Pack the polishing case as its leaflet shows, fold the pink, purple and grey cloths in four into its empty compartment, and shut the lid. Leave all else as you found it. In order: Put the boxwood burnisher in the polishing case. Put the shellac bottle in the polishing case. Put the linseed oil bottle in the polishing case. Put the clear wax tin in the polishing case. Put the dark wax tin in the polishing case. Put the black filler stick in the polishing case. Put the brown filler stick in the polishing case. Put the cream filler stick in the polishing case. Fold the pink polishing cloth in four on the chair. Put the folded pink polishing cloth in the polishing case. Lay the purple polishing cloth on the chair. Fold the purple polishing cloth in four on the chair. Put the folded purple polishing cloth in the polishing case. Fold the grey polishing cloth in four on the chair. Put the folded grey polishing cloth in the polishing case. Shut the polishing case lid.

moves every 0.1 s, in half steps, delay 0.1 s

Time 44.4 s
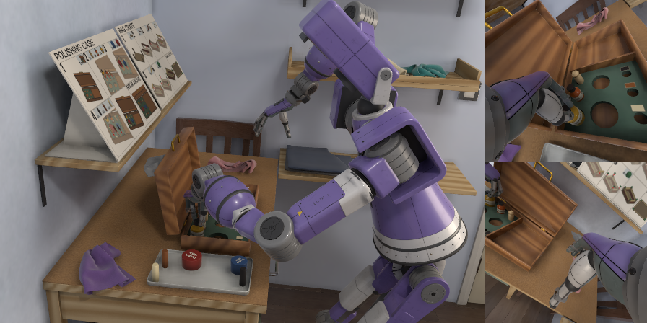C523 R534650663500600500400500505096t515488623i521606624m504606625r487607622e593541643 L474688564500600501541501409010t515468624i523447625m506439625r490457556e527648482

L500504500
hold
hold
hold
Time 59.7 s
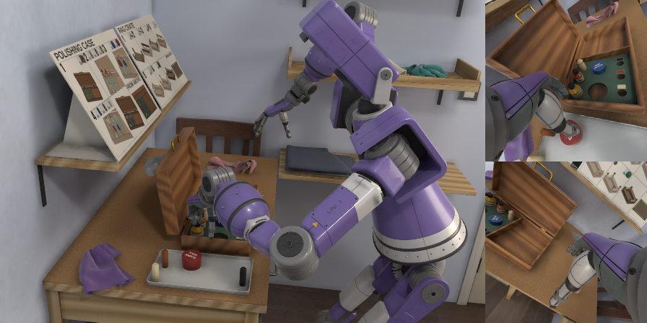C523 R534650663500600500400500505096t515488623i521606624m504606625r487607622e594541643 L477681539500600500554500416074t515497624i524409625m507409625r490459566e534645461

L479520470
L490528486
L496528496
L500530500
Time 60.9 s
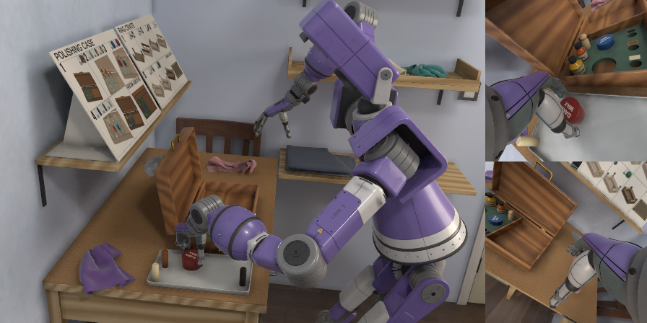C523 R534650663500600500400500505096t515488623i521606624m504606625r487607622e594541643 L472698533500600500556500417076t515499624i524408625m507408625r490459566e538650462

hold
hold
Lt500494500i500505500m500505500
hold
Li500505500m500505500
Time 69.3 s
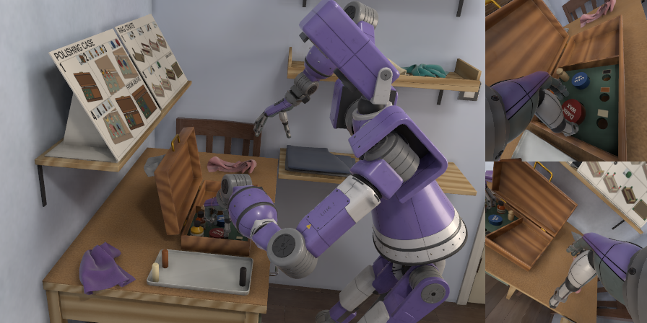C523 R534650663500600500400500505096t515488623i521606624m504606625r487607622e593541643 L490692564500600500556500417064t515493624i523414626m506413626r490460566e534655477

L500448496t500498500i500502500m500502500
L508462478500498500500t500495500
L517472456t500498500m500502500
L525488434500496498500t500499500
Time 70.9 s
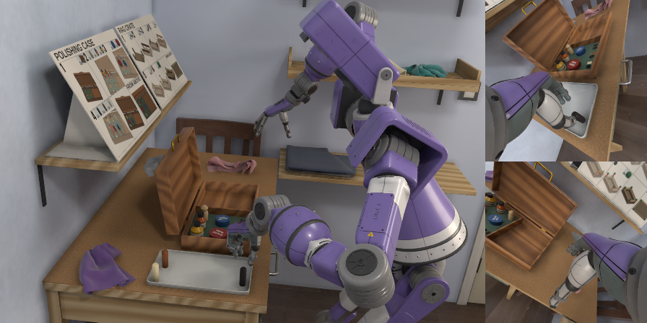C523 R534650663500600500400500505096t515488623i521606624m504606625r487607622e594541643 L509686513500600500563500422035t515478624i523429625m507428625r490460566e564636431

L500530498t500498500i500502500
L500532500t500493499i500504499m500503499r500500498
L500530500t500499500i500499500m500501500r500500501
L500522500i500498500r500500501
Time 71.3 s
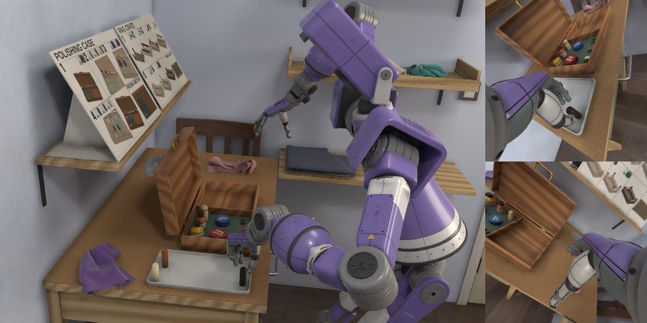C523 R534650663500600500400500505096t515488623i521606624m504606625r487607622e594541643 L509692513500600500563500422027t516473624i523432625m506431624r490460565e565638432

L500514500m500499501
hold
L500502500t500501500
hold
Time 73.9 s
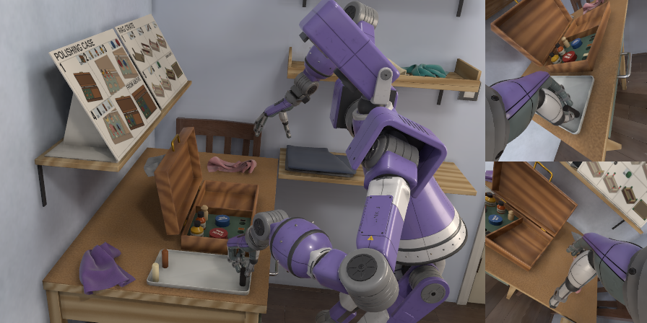C523 R534650663500600500400500505096t515488623i521606624m504606625r487607622e594541643 L509694513500600500563500422011t515469624i524444625m506442625r490459560e565639433

L500496500t501492498r500499498
L500490500m500504498r500499498
L500478500i499504499
L500466500r500499498e492480492
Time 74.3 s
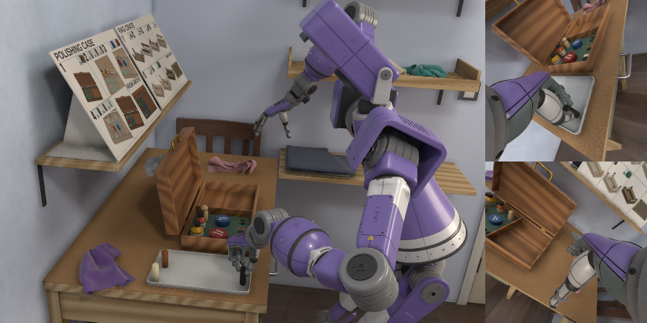C523 R534650663500600500400500505096t515488623i521606624m504606625r487607622e594541643 L509692513500600500563500422011t515469624i524444625m506442625r490458557e565638432

L500456500
L500454500t500492498
L500456506
L500462518500504500500m500504498
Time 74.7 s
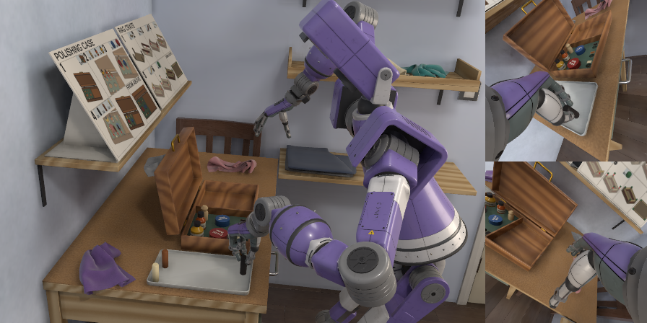C523 R534650663500600500400500505096t515488623i521606624m504606625r487607622e593541643 L509682513500600500563500422011t515469624i523444625m506442625r490457556e563634431

L497474536500508500500
L497488558500512498500i499505498
L499496574500514498500t501491497m500505498
L499500578500516500500
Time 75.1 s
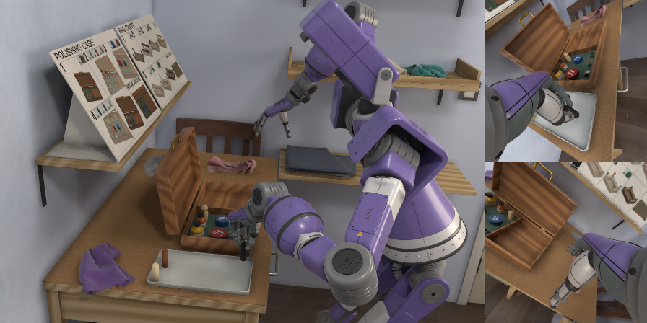C523 R534650663500600500400500505096t515488623i521606624m504606625r487607622e593541643 L509679525500600500557499418010t515469624i523445625m506442625r490457556e554641439

L497500576502516502500
L499500578502516500500
L499500576500514500500
L497500578500514500500
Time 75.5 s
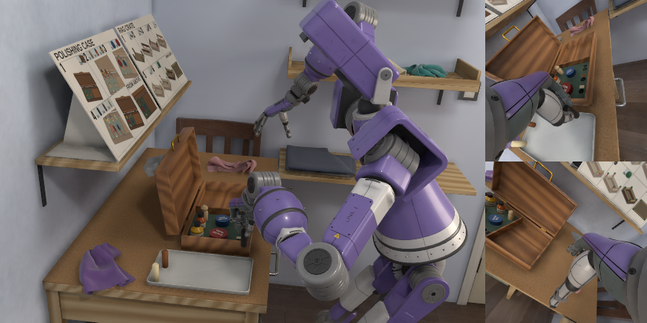C523 R534650663500600500400500505096t515488623i521606624m504606625r487607622e594541643 L508679542500600500546500411010t515469624i523445625m506442625r490457556e544648452

L497500576500516500500
L499500576500516502500
L499498576500514502500
L499498576500514500500
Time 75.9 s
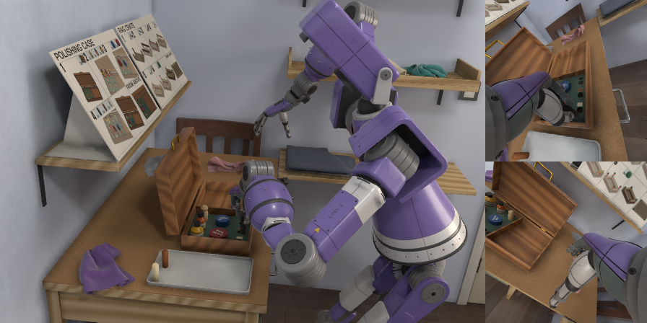C523 R534650663500600500400500505096t515488623i521606624m504606625r487607622e594541643 L508679558500600500536500407010t515469624i523445625m506442625r490457556e535652467

L499500578502516500500
L497500576502516500500
L497500576500516500500
L499498576500516500500
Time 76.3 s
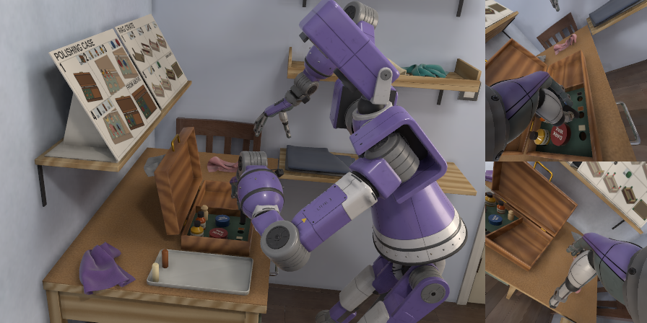C523 R534650663500600500400500505096t515488623i521606624m504606625r487607622e594541643 L508679576500600500524500403010t515469624i523445625m506442625r490457556e529652483

L499504568502514500500
L499512552502510502500
L499520532500506502500e496498526
L500524514
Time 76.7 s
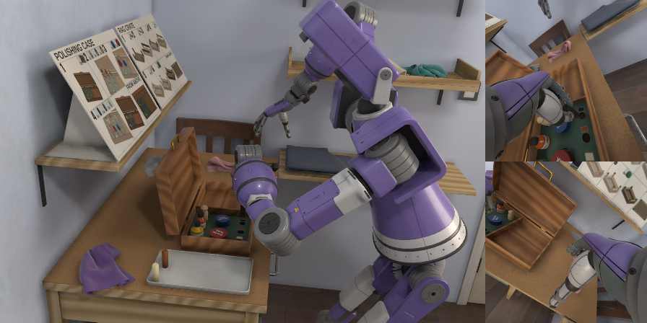C523 R534650663500600500400500505096t515488623i521606624m504606625r487607622e594541643 L508681587500600499516499401010t515469624i523445625m506442625r490457556e527651494

L500528506
L500530502
L500526500
L500518498
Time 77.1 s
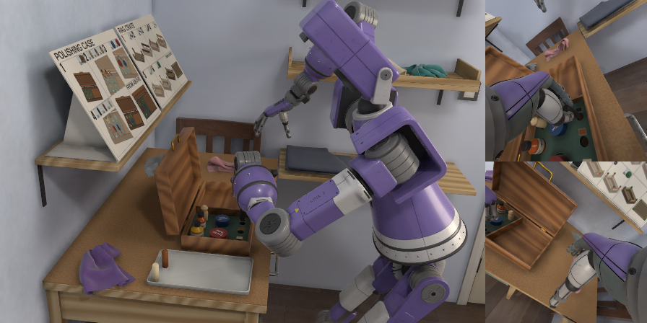C523 R534650663500600500400500505096t515488623i521606624m504606625r487607622e594541643 L508687588500600500516500401010t515469624i523445625m506442625r490457556e529653494

L500510498
hold
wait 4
L502500502
hold
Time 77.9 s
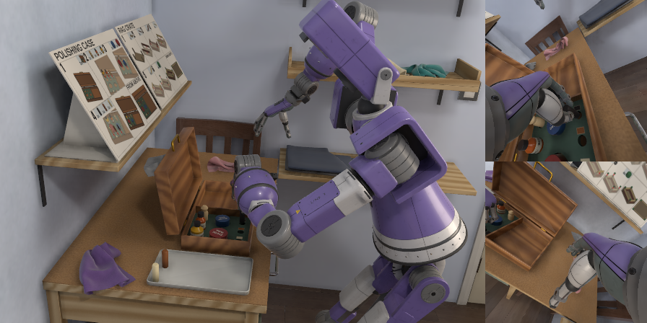C523 R534650663500600500400500505096t515488623i521606624m504606625r487607622e594541643 L508688588500600500516500401010t515469624i523445625m506442625r490457556e529654494

L504502502t500491498
hold
L502504500
L500508500
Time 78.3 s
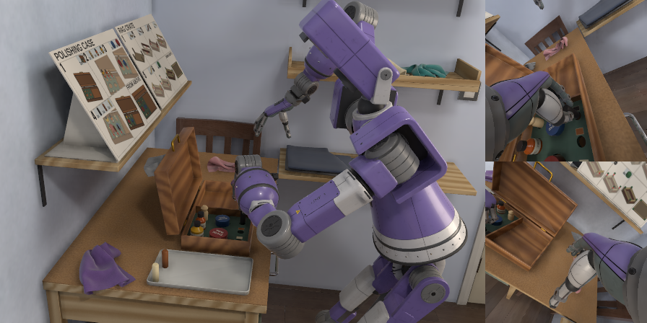C523 R534650663500600500400500505096t515488623i521606624m504606625r487607622e594541643 L509689588500600500516500401010t514469624i523445625m506442625r490457556e529654494

L500510500
L500510500
L500510500
L500510500
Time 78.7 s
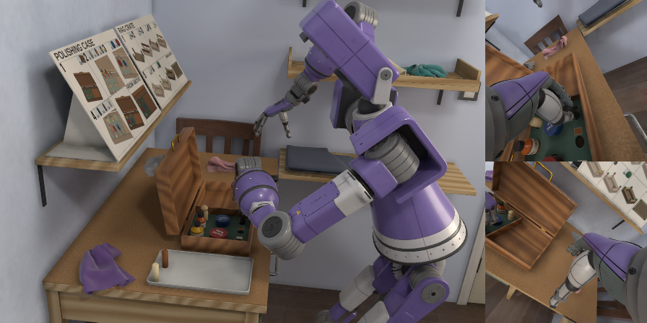C523 R534650663500600500400500505096t515488623i521606624m504606625r487607622e594541643 L509691588500600500516500401010t514469624i523445625m506442625r490457556e530655494

L498510500
L498508500
L500506500
L502504500
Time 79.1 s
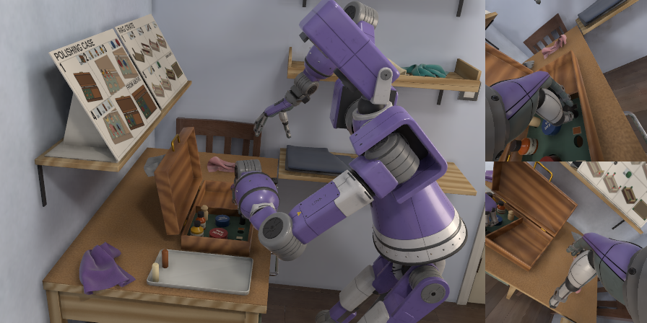C523 R534650663500600500400500505096t515488623i521606624m504606625r487607622e594541643 L509693588500600500516500401010t514469624i523445625m506442625r490457556e531655494

hold
hold
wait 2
L500502500
hold
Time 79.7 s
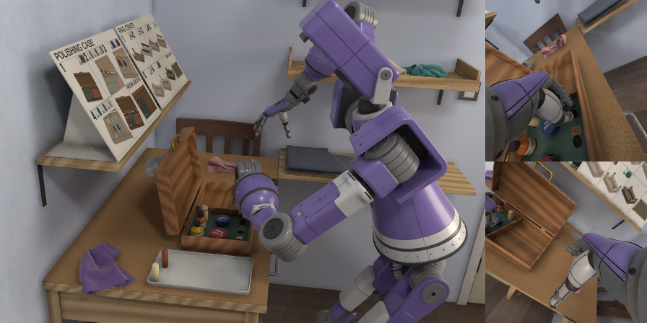C523 R534650663500600500400500505096t515488623i521606624m504606625r487607622e594541643 L509693588500600500516500401010t514469624i523445625m506442625r490457556e531656494

L500502500
L500502500
hold
hold
hold
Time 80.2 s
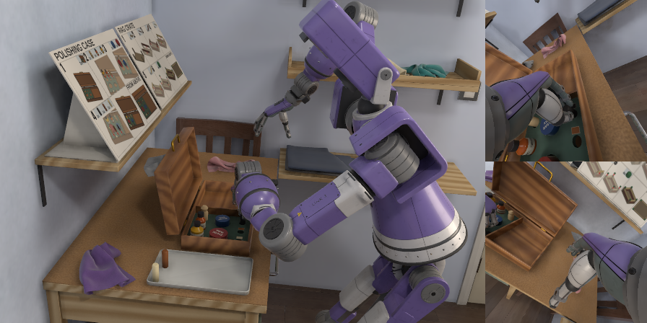C523 R534650663500600500400500505096t515488623i521606624m504606625r487607622e594541643 L509694588500600500516500401010t514469624i523445625m506442625r490457556e531656494

Lt500495499i500502499m500502499
Lt500499500i500501500m500501500
Lt500501500i500499500m500499500
Lt500502500i500498500m500498500
Lt500502500i500497500m500497500
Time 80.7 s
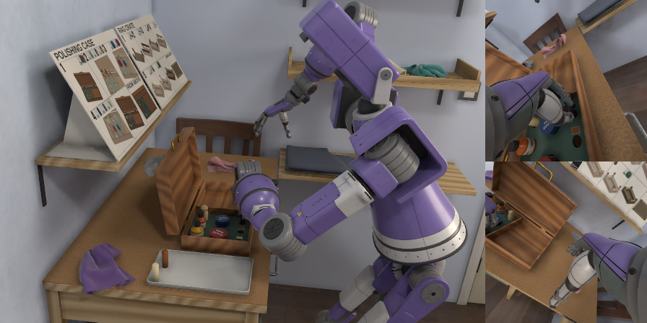C523 R534650663500600500400500505096t515488623i521606624m504606625r487607622e594541643 L509694588500600500516500401014t514471624i524444625m506441625r490457556e531656494

Lt500503500i500497500m500497500
Lt500506500i500490500m500492500r500501504
Lt501503500r500501505
Li500493500r500501505
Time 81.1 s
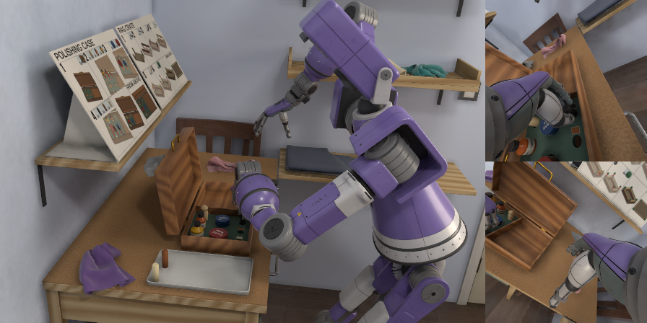C523 R534650663500600500400500505096t515488623i521606624m504606625r487607622e594541643 L509694588500600500516500401027t514476624i524435625m506433625r490458559e531656494

Lr500501505
Lr500501505
hold
hold
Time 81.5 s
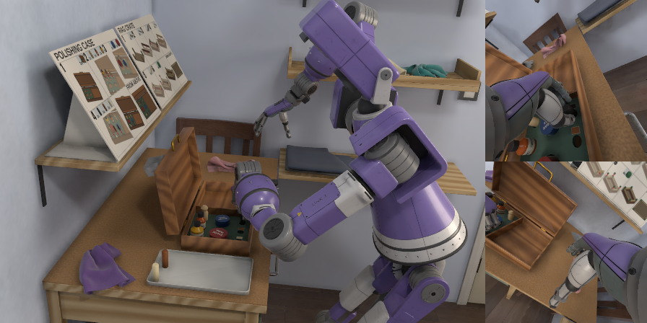C523 R534650663500600500400500505096t515488623i521606624m504606625r487607622e594541643 L509694588500600500516500401028t515475624i524432625m506432625r490460565e531656494

L500492500
L500482500
L500468500
L498456498
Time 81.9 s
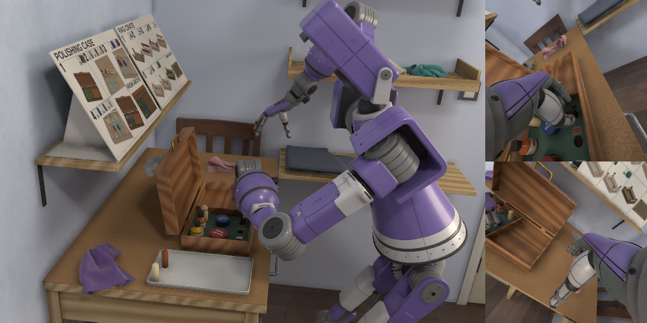C523 R534650663500600500400500505096t515488623i521606624m504606625r487607622e593541643 L509690588500600500516500401028t515475624i524432625m506432625r490460566e530655494

L492456486
L485464470
L471478447
L461492429
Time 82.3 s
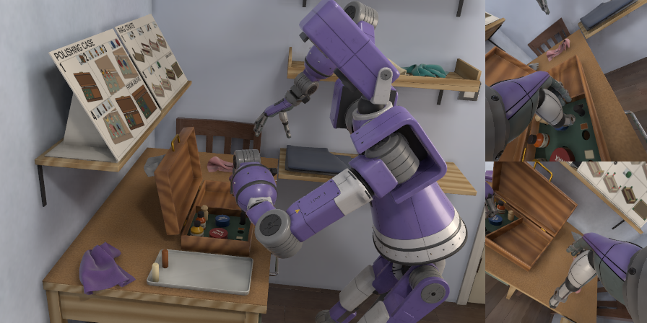C523 R534650663500600500400500505096t515488623i521606624m504606625r487607622e594541643 L505682582499600500516500401028t515475624i524432625m506432625r490460566e528651489

L459498421
L457498419
L457498419
L457498421
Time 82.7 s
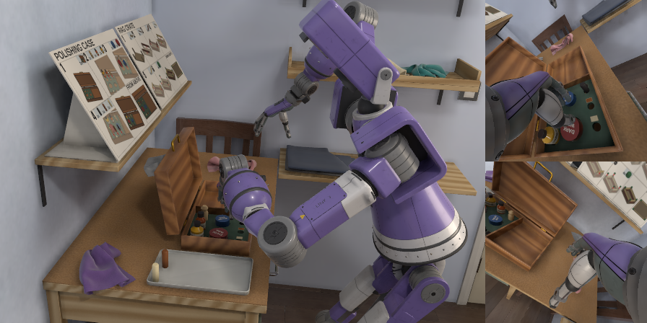C523 R534650663500600500400500505096t515488623i521606624m504606625r487607622e593541643 L496682565499600500516500401028t515475624i524432625m506432625r490460566e529649476

L457500419
L457500421
L453500425
L449498431i500499500
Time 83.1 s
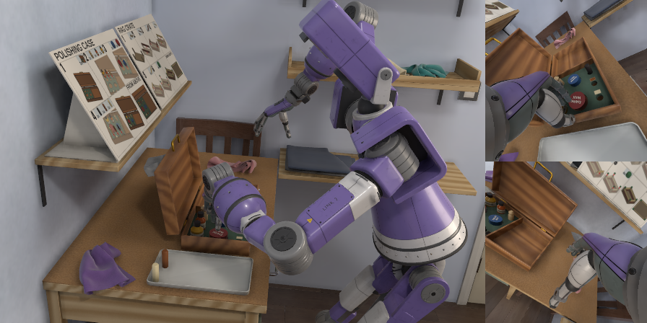C523 R534650663500600500400500505096t515488623i521606624m504606625r487607622e594541643 L486682547500600500516500401028t515475624i524432625m506432625r490460566e531645466

L451498445500492500500
L453500457500482500500m500499500
L455502467500476500500e498488490
L454502473498472500500t500501500i500499500
